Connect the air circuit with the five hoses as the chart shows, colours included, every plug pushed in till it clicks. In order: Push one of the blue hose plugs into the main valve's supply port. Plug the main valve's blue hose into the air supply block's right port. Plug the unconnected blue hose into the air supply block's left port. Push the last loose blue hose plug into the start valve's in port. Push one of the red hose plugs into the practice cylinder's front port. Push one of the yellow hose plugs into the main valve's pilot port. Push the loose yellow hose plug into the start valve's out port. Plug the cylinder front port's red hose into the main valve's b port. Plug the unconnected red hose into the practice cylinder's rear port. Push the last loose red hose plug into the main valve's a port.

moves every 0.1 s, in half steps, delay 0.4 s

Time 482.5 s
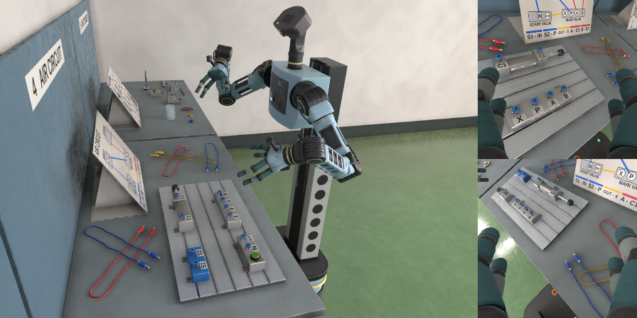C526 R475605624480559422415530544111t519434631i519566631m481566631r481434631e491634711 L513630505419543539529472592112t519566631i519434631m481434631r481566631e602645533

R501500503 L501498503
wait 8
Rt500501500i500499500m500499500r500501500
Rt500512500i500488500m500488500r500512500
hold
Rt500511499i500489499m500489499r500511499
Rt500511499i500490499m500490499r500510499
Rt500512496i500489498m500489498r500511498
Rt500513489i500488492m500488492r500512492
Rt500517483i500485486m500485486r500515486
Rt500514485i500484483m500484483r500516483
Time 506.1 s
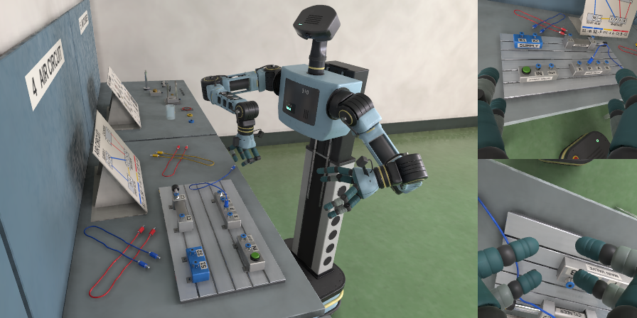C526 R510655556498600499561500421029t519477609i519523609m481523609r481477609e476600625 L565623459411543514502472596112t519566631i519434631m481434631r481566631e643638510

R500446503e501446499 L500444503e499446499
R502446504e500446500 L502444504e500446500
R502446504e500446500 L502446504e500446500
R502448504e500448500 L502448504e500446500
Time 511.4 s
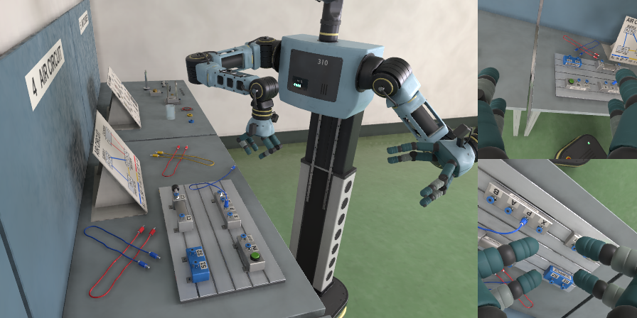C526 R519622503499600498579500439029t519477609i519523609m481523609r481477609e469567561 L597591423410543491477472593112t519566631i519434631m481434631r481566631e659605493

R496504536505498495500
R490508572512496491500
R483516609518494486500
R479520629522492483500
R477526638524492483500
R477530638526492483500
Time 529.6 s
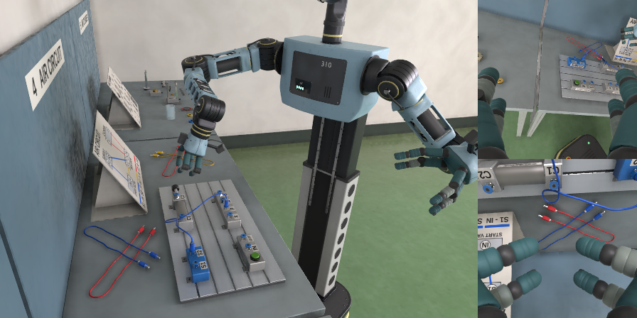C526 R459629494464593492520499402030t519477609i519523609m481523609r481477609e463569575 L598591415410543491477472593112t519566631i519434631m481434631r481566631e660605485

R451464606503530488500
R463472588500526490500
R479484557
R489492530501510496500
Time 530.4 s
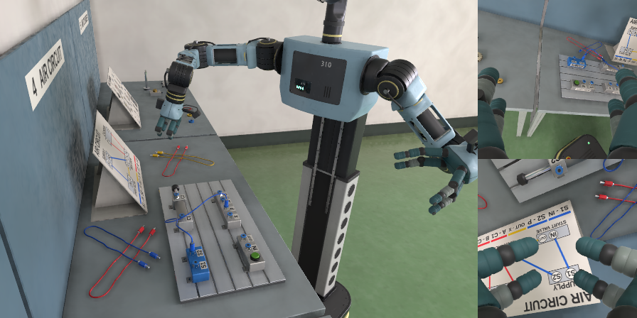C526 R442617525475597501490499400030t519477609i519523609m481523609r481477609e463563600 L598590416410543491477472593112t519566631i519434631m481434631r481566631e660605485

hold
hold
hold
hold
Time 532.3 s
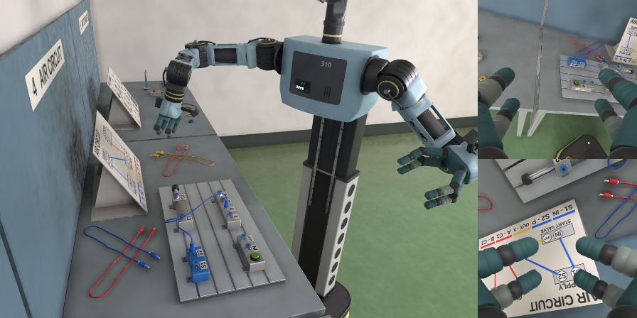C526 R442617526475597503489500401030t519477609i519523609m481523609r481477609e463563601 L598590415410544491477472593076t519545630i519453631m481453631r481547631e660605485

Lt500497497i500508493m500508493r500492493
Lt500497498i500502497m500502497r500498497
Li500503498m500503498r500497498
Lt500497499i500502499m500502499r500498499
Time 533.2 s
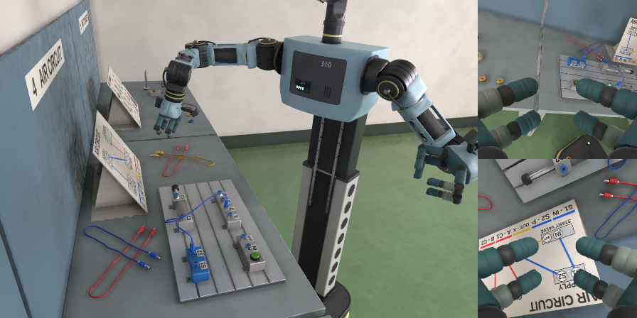C526 R442617526475597503489500401030t519477609i519523609m481523609r481477609e463563601 L598590415410544491477472593030t519523609i519477609m481477609r481523609e660605485

hold
hold
hold
L503498505
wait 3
B501500499
B506502492
B515505480
B526508465
B536510451
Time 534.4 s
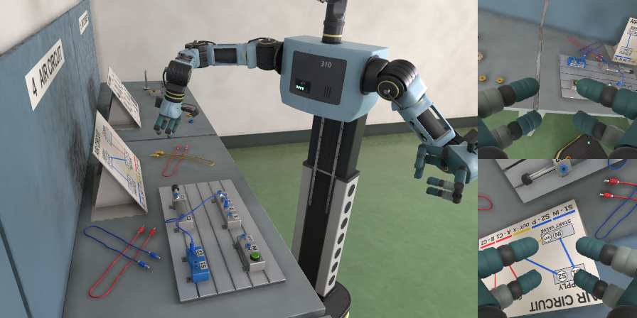C526 R442617526475597503489500401030t519477609i519523609m481523609r481477609e463563601 L598590416410544491477472593030t519523609i519477609m481477609r481523609e660606485

B545513439
B552514430
B556515425
B558515423
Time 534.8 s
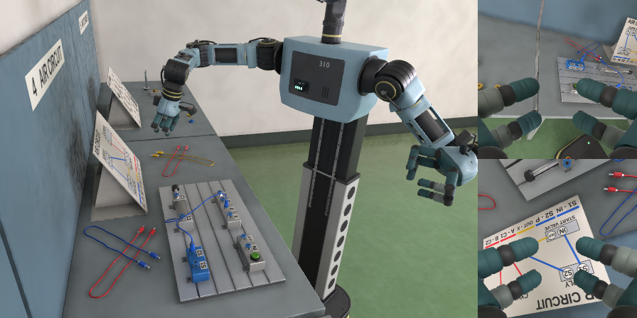C526 R437616530475597504482500402030t519477609i519523609m481523609r481477609e463563603 L586590409410543497484472595030t519523609i519477609m481477609r481523609e649605470

B557515424
B553514429
B547512437
B539510447
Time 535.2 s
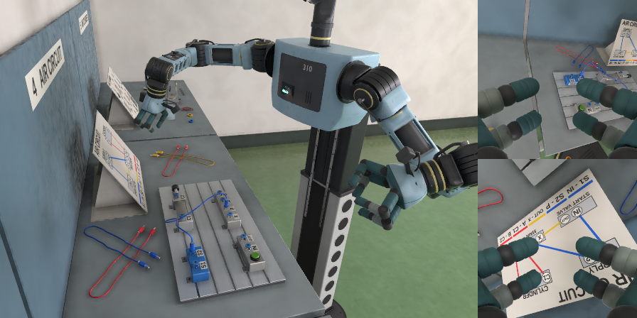C526 R425617538477597509465500406030t519477609i519523609m481523609r481477609e463563606 L550591393411543513500472596030t519523609i519477609m481477609r481523609e626605446

B529508460
B518506475
hold
hold
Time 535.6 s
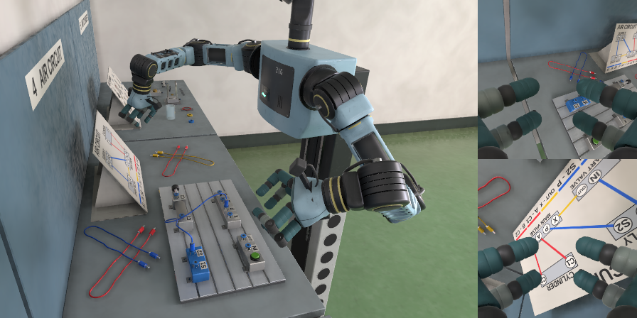C526 R412617552479597514447500415030t519477609i519523609m481523609r481477609e463563611 L505591384416544531520472594030t519523609i519477609m481477609r481523609e591606421

hold
hold
hold
hold
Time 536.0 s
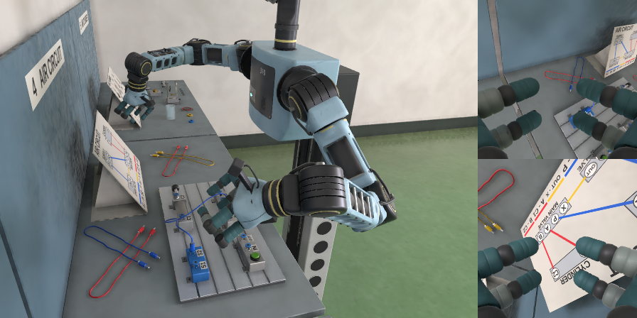C526 R408617558481597515440500420030t519477609i519523609m481523609r481477609e464563613 L486591384418544538527472592030t519523609i519477609m481477609r481523609e576606413

hold
hold
hold
hold
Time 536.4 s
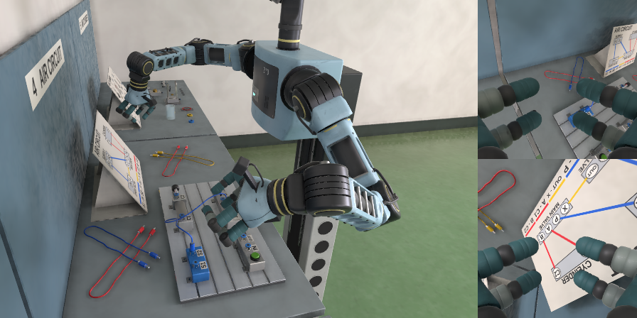C526 R408617558480597515440500420030t519477609i519523609m481523609r481477609e464563612 L488590384418544538527472592030t519523609i519477609m481477609r481523609e576605413

hold
hold
L490488503490502501500
L483472505480504502500
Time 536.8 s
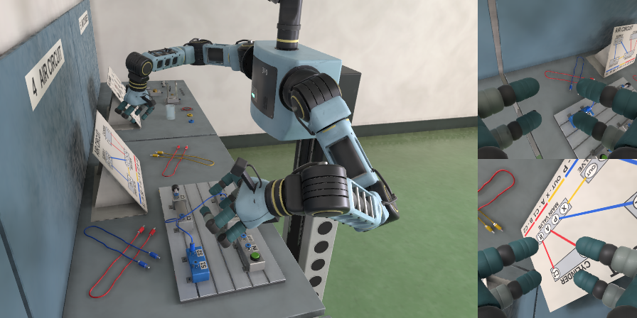C526 R408617558480597515440500420030t519477609i519523609m481523609r481477609e464563612 L488590384418543538527472592030t519523609i519477609m481477609r481523609e576606413

L472444511468506506500
L470424518462506506500
L491428524464506505500
L515444527470504505500
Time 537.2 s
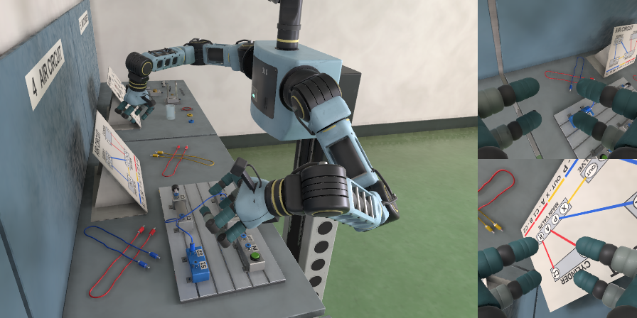C526 R408617558480597515440500420030t519477609i519523609m481523609r481477609e464563612 L487590384418544537527473592030t519523609i519477609m481477609r481523609e576605412

L525470519482502503500
hold
hold
L503498501
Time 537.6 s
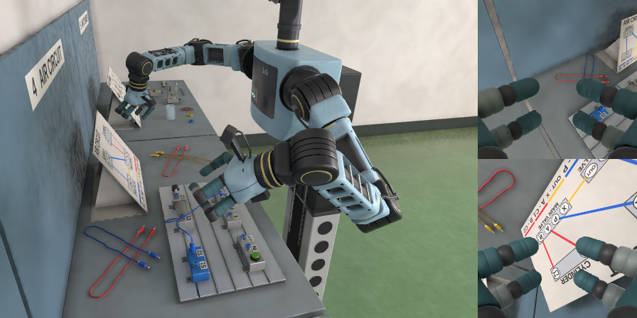C526 R408617558480597515440500420030t519477609i519523609m481523609r481477609e464563612 L483580386418549531531492595030t519523609i519477609m481477609r481523609e574601406

hold
hold
B500500503
B499500513
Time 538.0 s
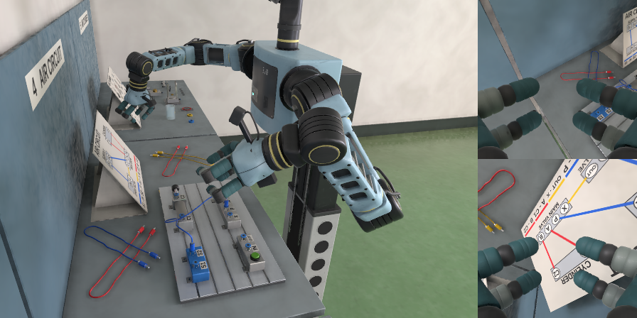C526 R408617558480597515440500420030t519477609i519523609m481523609r481477609e464563612 L486576388418550528532500595030t519523609i519477609m481477609r481523609e575601407

B498501528
B496501543
B495502555
B494502565
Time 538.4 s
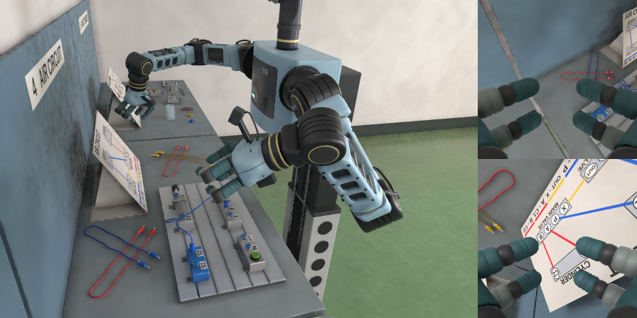C526 R408617558480597515440500420030t519477609i519523609m481523609r481477609e464563612 L486576388418550528532500595030t519523609i519477609m481477609r481523609e575601407

B494502572
B493501576
B493501577
B494502575
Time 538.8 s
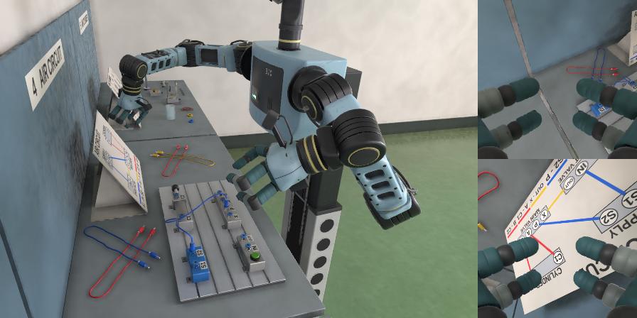C526 R405617539479597512452500413030t519477609i519523609m481523609r481477609e451563598 L505576381415550516519500598030t519523609i519477609m481477609r481523609e593601413

B495502569
B495502561
B495501550
B497501537
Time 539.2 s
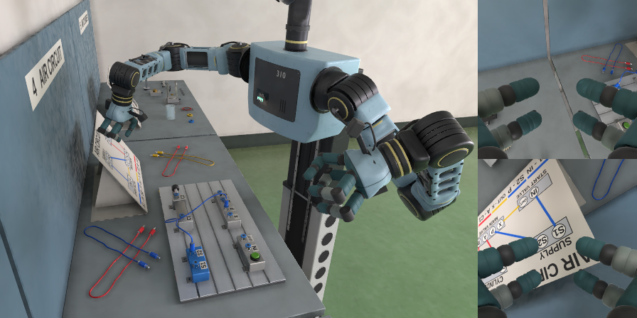C526 R406617508476597507471500404030t519477609i519523609m481523609r481477609e438563575 L537576375413550498497500600030t519523609i519477609m481477609r481523609e617601426

B498500522
hold
hold
hold
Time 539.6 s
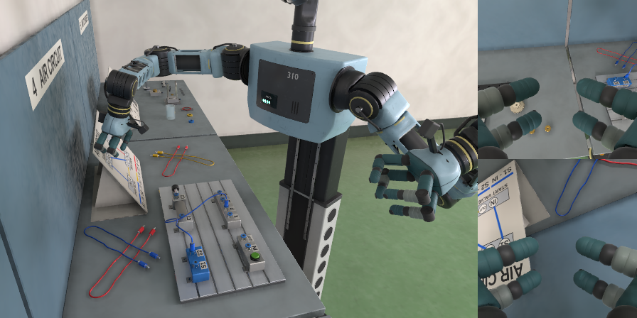C526 R411617484475597504488500401030t519477609i519523609m481523609r481477609e432563558 L562576375415550484481500598030t519523609i519477609m481477609r481523609e631601437

hold
hold
hold
R501504502 L501504502
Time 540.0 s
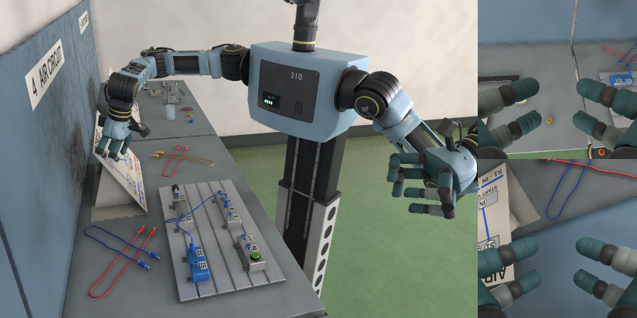C526 R412617481475597503490500400030t519477609i519523609m481523609r481477609e432563556 L566576376415550481478500598030t519523609i519477609m481477609r481523609e632601438

R500516502e500516498 L500516502e500516498
R500532502e500534498 L500530502e500532498
R501548502e500548498 L501546502e500548500
R501560502e500554500 L501558502e499556504
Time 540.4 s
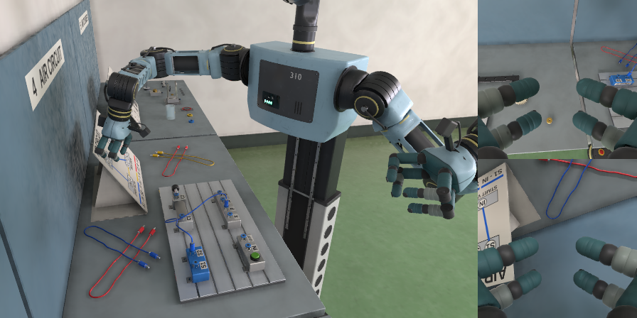C526 R412617481475597503490500400030t519477609i519523609m481523609r481477609e432563557 L566576376415550481478500598030t519523609i519477609m481477609r481523609e632601438

R501562502e500556500 L501562502e499558506
R501558502e500556498 L501560502e499556504
R501552502e500554498 L501554502e500554500
R501552502e500554498 L501552502e500554498
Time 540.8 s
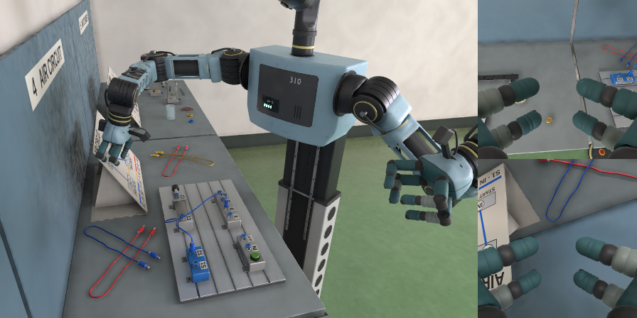C526 R412623481475597503490500400030t519477609i519523609m481523609r481477609e432570556 L566582376415550481478500598030t519523609i519477609m481477609r481523609e632608439

R501554502e500556498 L501554502e500554500
R501550502e500554498 L501550502e500552498
R501552502e500554498 L501552502e500552500
R501552502e500552498 L501552502e500552500
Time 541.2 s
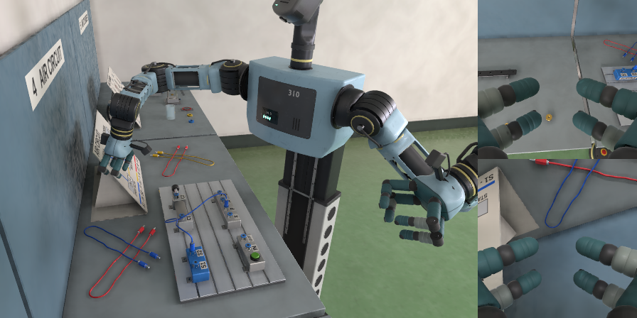C526 R412633482475597503490500400030t519477609i519523609m481523609r481477609e432579556 L566592376415550481478500598030t519523609i519477609m481477609r481523609e632618439

R501552502e500552498 L501552502e500552500
R500552502e500552498 L501550502e500552498
R500548502e500552498 L500548502e501550496
R500540502e499550498 L500540502e502546492
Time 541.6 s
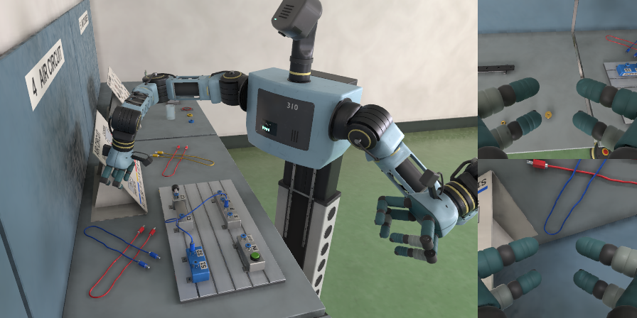C526 R412641482475597503490500400030t519477609i519523609m481523609r481477609e432586556 L566600376415550481478500598030t519523609i519477609m481477609r481523609e632624439

R502526500e500536498 L501526502e502534492
hold
L501502502
R501500502
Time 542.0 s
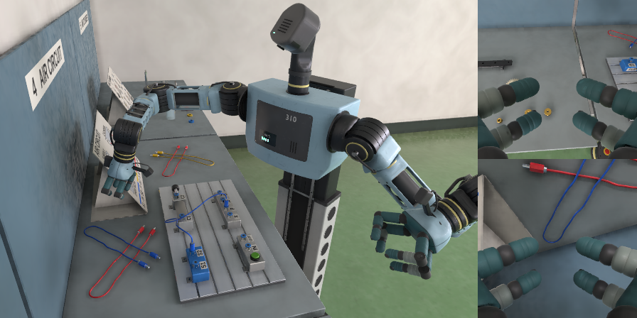C526 R412650482475597503490500400030t519477609i519523609m481523609r481477609e432595556 L566609376415550481478500598030t519523609i519477609m481477609r481523609e632633439

hold
hold
R502498500498504489500
R505496497497508481500
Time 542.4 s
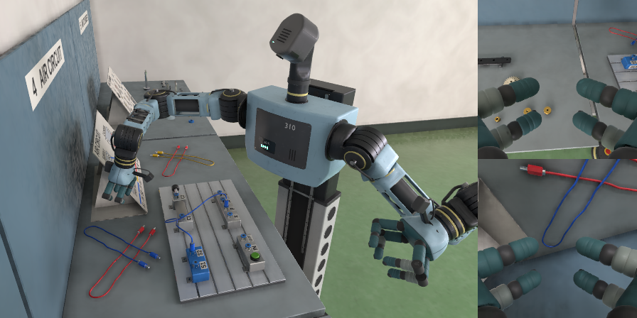C526 R412653482475597503490500400030t519477609i519523609m481523609r481477609e432599556 L566612376415550481478500598030t519523609i519477609m481477609r481523609e632637438

R509492490495512468500
R514490483494514464500
R518488476493516459500
R524488469492516459500
R526488463490516458500
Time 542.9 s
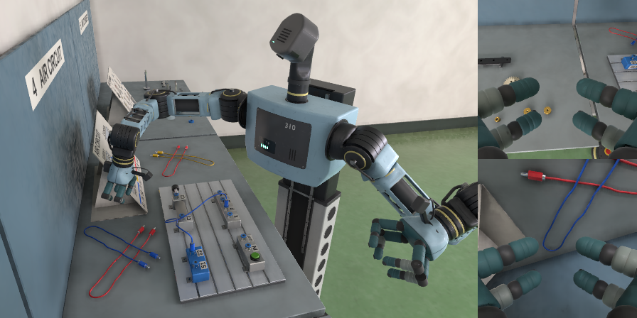C526 R413652481484599502487500401030t519477609i519523609m481523609r481477609e431599556 L566612376415550481478500598030t519523609i519477609m481477609r481523609e632637438

R529490458490516458500
R529492456488516458500
R532496452488518458500
R533502450485518459500
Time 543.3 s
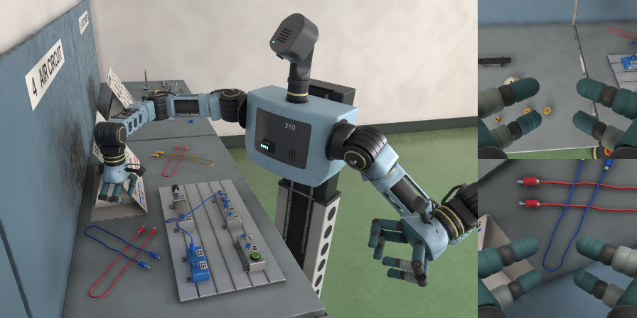C526 R416651477505600499479500402030t519477609i519523609m481523609r481477609e431600552 L566612376415550481478500598030t519523609i519477609m481477609r481523609e632637438

R533508450485518459500
R532516452483516461500
R532522452483516461500
R530530454482516463500
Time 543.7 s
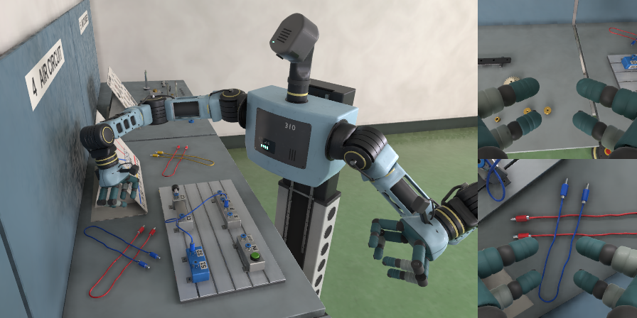C526 R422650467532594490468501405030t519477609i519523609m481523609r481477609e431603545 L566612376415550481478500598030t519523609i519477609m481477609r481523609e632637438

R527540457480518462500
R524550461478518462500
R520562468478518462500e514546487
R515576473478516464500e517550481
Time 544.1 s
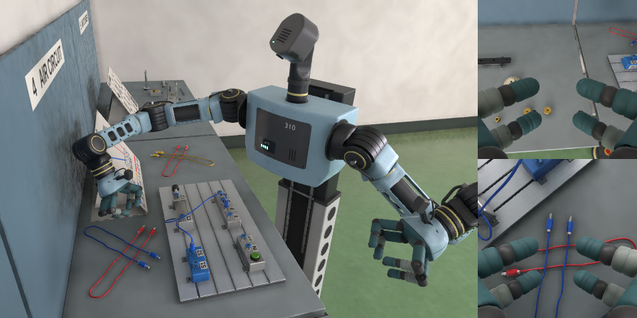C526 R427652459549585480460501408030t519477609i519523609m481523609r481477609e431606542 L566612376415550481478500598030t519523609i519477609m481477609r481523609e632637438

R511586480478516466500
R507586487480516471500
R503576495483514475500
R502552500489508485500
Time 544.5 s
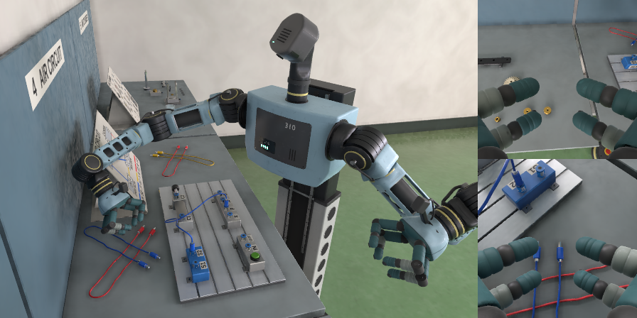C526 R432662452565567464451501413030t519477609i519523609m481523609r481477609e434615538 L566612376415550481478500598030t519523609i519477609m481477609r481523609e632637438

hold
hold
hold
hold
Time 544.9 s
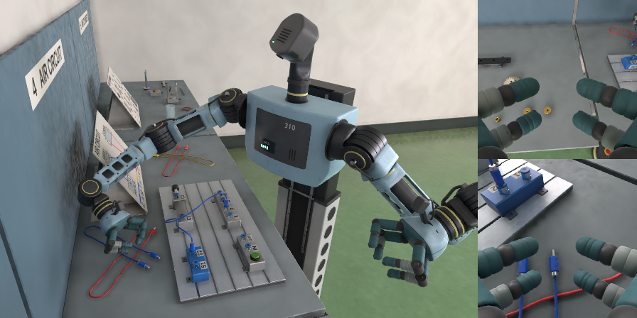C526 R433675449571552453444501417030t519477609i519523609m481523609r481477609e437624534 L566612376415550481478500598030t519523609i519477609m481477609r481523609e632637438

hold
hold
R500498500
hold
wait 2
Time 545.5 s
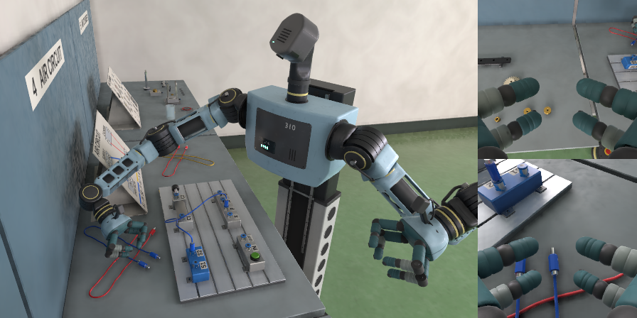C526 R433676449571551452444500417030t519477609i519523609m481523609r481477609e438625534 L566612376415550481478500598030t519523609i519477609m481477609r481523609e632637438

R513508497498502500500t500505500i500495500m500495500r500505500
R525518492498504500500
R531532489t500505500i500495500m500495500r500505500
R529538491t500501499i500498499m500498499r500502499
R522538495498502500500t500504498i500494497m500494497r500506497
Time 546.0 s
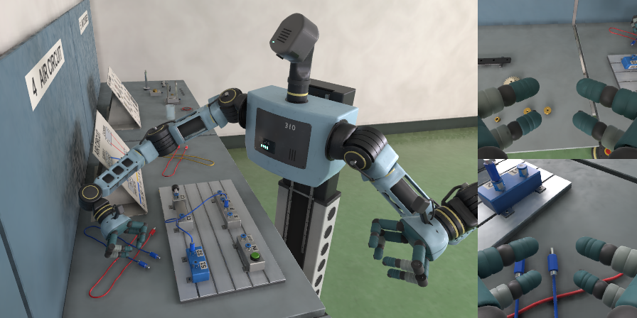C526 R433676449571551452444500417029t519477609i519523609m481523609r481477609e438624534 L566612376415550481478500598030t519523609i519477609m481477609r481523609e632637438

R513532497t500501500i500498499m500498499r500502499
R505520495t500502499i500496498m500496498r500504498
R498508491500500500500t500499502i500502502m500501502r500499502
R495504486t500499501i500502502m500502502
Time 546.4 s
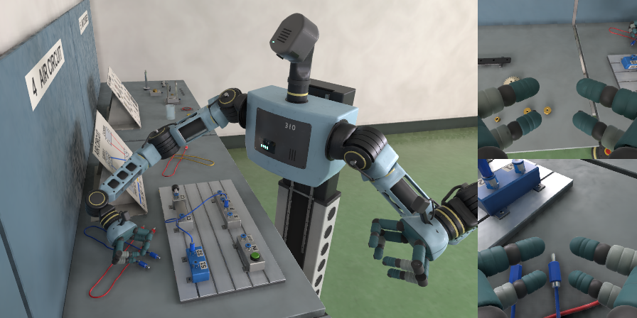C526 R438682447571550450443500418018t519483608i519517608m481517608r481483608e440628534 L566612376415550481478500598030t519523609i519477609m481477609r481523609e632637438

R491504485
R493506486
R494506490r500499500
R497506495
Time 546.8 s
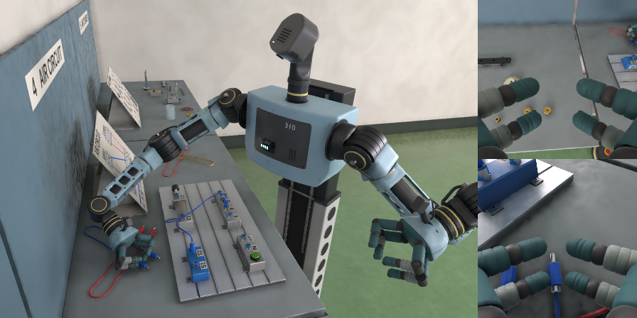C526 R438684446571550450442500418015t519484609i519515608m481515608r481485608e441629532 L566612376415550481478500598030t519523609i519477609m481477609r481523609e632637438

R498506500
hold
hold
hold
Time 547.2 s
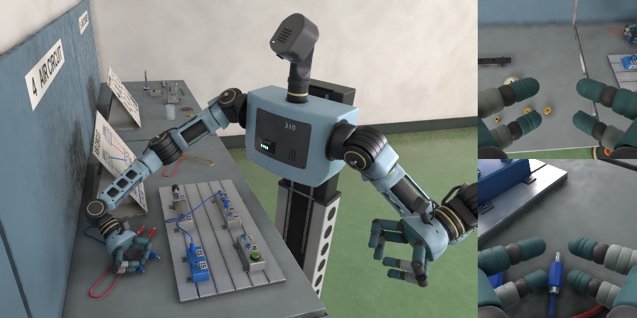C526 R437685443571550450442500418017t519483609i519517609m481517609r481483609e442629527 L566612376415550481478500598030t519523609i519477609m481477609r481523609e632637438

Rt500505500i500495500m500495500r500505500
hold
Rt500505500i500495500m500495500
Rt500505500i500495500m500495500r500505500
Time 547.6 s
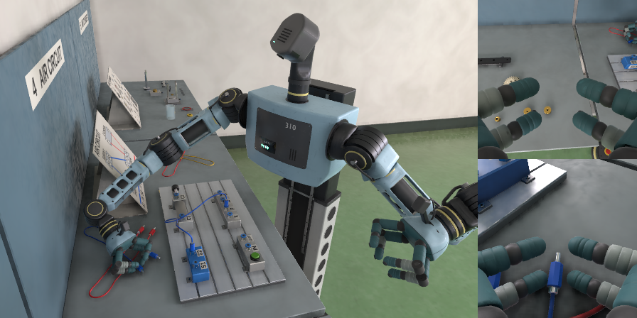C526 R437686443571550450442500418017t519483609i519517609m481517609r481483609e442629526 L566612376415550481478500598030t519523609i519477609m481477609r481523609e632637438

Rt500505500i500495500m500501500r500499500
Rt500505500i500495500m500501500r500499500
Rt500505500i500495500
Rt500500499i500499499m500498499r500502499
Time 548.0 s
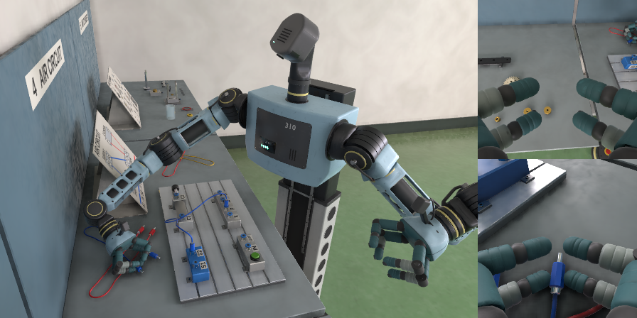C526 R437686443571550450442500418006t519489609i519511609m481513609r481486609e442629526 L566612376415550481478500598030t519523609i519477609m481477609r481523609e632637438

Rt500502497i500495495m500493496r500507496
Rt500505494i500490491m500488492r500512492
Rt500508493i500487489m500485489r500515489
hold
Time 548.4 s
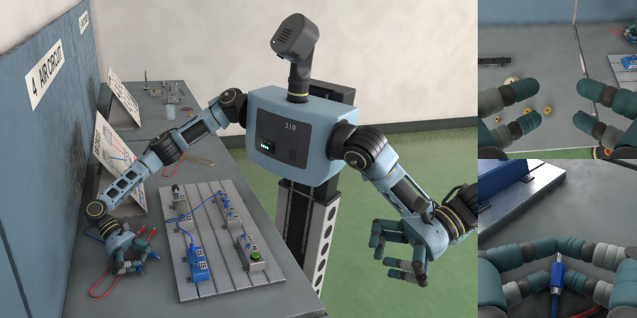C526 R437686443571550450442500418000t519494609i519507609m481513609r481486609e442629526 L566612376415550481478500598030t519523609i519477609m481477609r481523609e632637438

Ri500490491
hold
hold
R503488505503498503500
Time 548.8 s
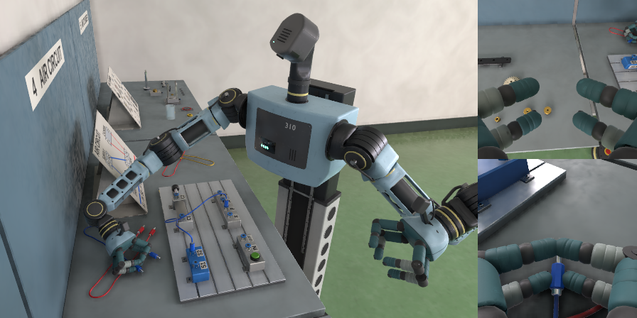C526 R437686443571550450442500418000t519494607i519505607m481511608r481488608e442629526 L566612376415550481478500598030t519523609i519477609m481477609r481523609e632637438

R503472503504496507500
R506446501509492513500
R510428502512488517500e470456523
R512420503513486522500e470450522
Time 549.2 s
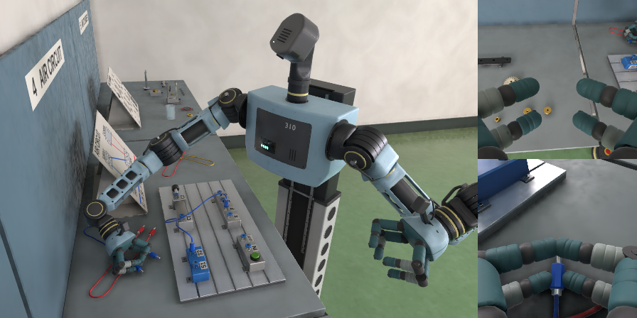C526 R437686443571550450443500418000t519494607i519505607m481511608r481488608e442629526 L566612376415550481478500598030t519523609i519477609m481477609r481523609e632637438

R514426503513486522500e474450512
R512450503509490515500
R508474502
hold
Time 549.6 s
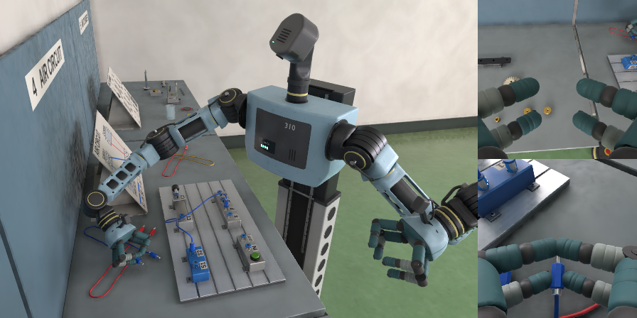C526 R438676443568560458447500415000t519494607i519505607m481511608r481488608e437623531 L566612376415550481478500598030t519523609i519477609m481477609r481523609e632638438

hold
hold
hold
R510470500505492512500
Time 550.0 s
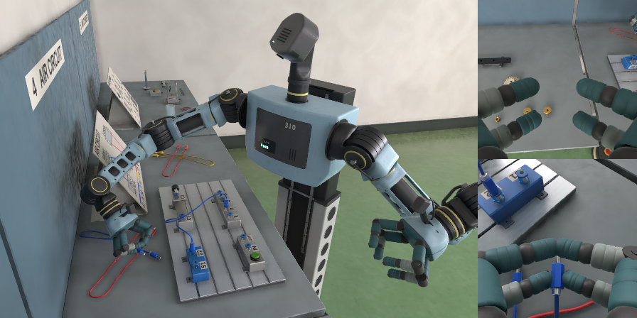C526 R439670443565566463451500413000t519494607i519505607m481511608r481488608e436619532 L566612376415550481478500598030t519523609i519477609m481477609r481523609e632637438

R521442499511486523500
R533422498515480532500
R542420498516478537500
R548428497518476537500
R552436496515476539500
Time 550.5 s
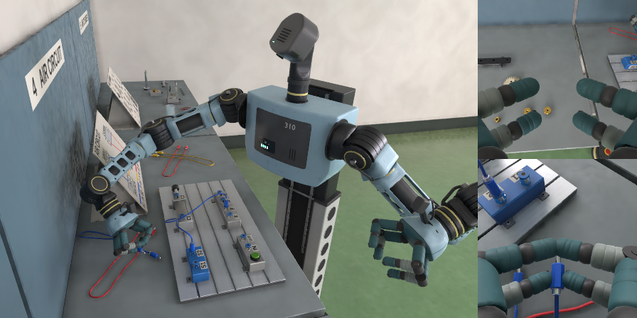C526 R440666443563570467454500411000t519494607i519505606m481511608r481488608e435616532 L566612376415550481478500598030t519523609i519477609m481477609r481523609e632637438

R554448497515476541500
R556458497513476540500e501454461
R559468496510476542500
R559476496510476542500
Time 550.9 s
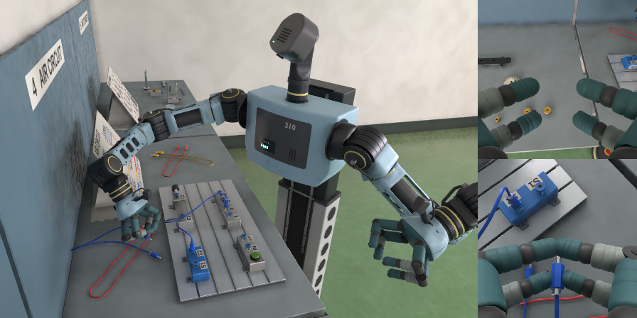C526 R446655443552583480464499407000t519494607i519505607m481511608r481488608e433610530 L566612376415550481478500598030t519523609i519477609m481477609r481523609e632637438

R559484496508476541500
R559492496507476541500
R559500496505476540500
R556506497504476542500
